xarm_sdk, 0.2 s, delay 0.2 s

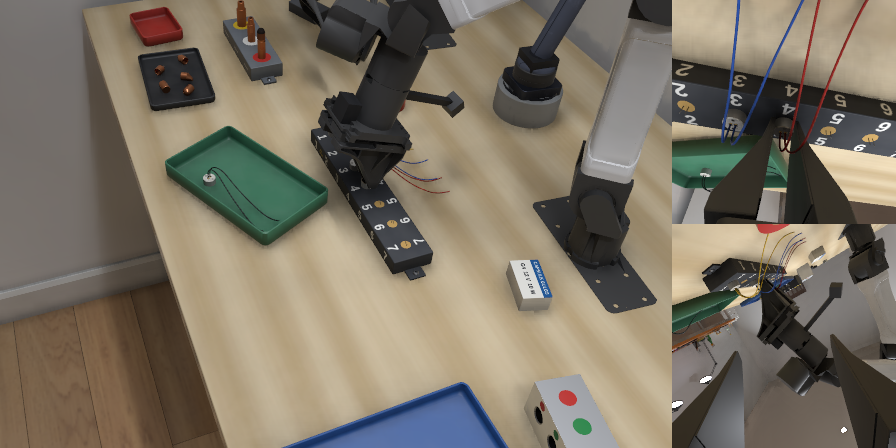R 259 -118 899, 3 96 -28, -95 12 30, 75. L 304 132 816, 35 4 -94, -10 100 0, 16. Camera 591 813 1450, -24 -67 -70, -96 29 4
right.set_servo_cartesian([259.1, -118.3, 899.4, 132.3, 65.7, -142.3])
right.set_gripper_position(850)
left.set_servo_cartesian([303.9, 132.4, 815.5, 179.9, 20.4, -174.4])
left.set_gripper_position(181)

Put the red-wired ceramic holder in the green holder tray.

left.set_servo_cartesian([304.0, 132.3, 818.9, 179.7, 20.2, -174.5])
left.set_gripper_position(147)
